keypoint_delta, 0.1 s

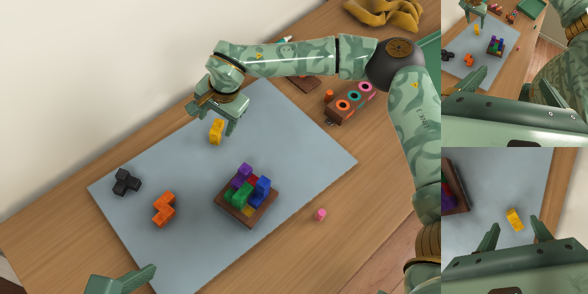R -23 755 525, -14 99 4, -82 -14 56, 65. L -56 501 81, 50 67 54, 79 -11 -60, 110. Base. Camera 848, -1 86 52, 100 2 0

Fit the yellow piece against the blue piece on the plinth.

R488503503526496504513509484 L500500500 B500500500
